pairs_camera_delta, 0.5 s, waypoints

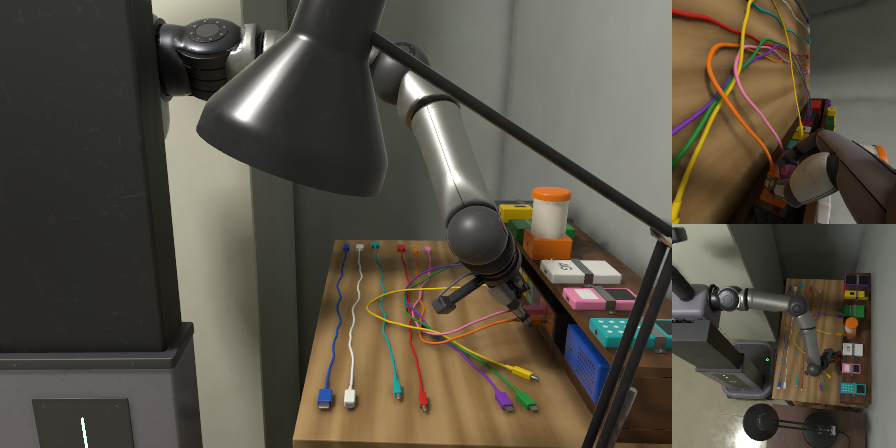R 266 130 790, 60 78 20, 4 -28 96, 6, tips 13 26 104, 13 52 105, 6 38 53, -9 36 47. Base. Camera 392, -1 -96 -28

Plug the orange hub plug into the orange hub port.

position x=+8 y=+0 z=-1 rotation rx=+0.0 ry=+0.4 rz=+0.2 grip=-6 thumb thumb_x=+1 thumb_y=+7 thumb_z=-2 index index_x=+1 index_y=-7 index_z=-2 middle middle_x=+0 middle_y=+0 middle_z=+0 ring ring_x=+0 ring_y=+0 ring_z=+0 | base forward=+0 left=+0 turn_left=+0.0
